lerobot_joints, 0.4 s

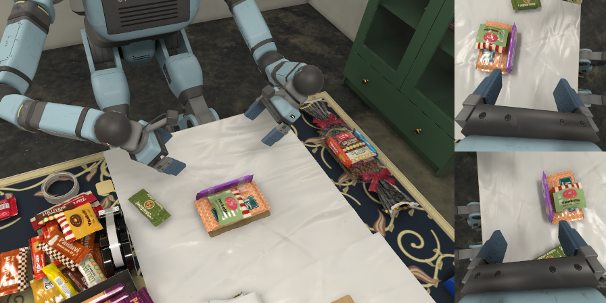R joints 65 29 -53 80 -85 78 -48, 703 -123 157, 1 69 -72, 100 -2 0, 94. L joints 51 11 -20 79 69 -102 127, 703 126 157, -1 -69 -72, -100 2 0, 94. Torso joints 155. Camera 1305 -291 868, -58 32 -75, 41 91 6
{"right_j1.pos": 64.5, "right_j2.pos": 29.0, "right_j3.pos": -53.4, "right_j4.pos": 80.1, "right_j5.pos": -84.6, "right_j6.pos": 77.7, "right_j7.pos": -48.0, "right_grip.pos": 100, "left_j1.pos": 50.7, "left_j2.pos": 10.8, "left_j3.pos": -19.7, "left_j4.pos": 79.2, "left_j5.pos": 68.6, "left_j6.pos": -102.1, "left_j7.pos": 126.9, "left_grip.pos": 100, "t1.pos": 155.1}

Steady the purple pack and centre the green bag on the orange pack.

{"done": true}
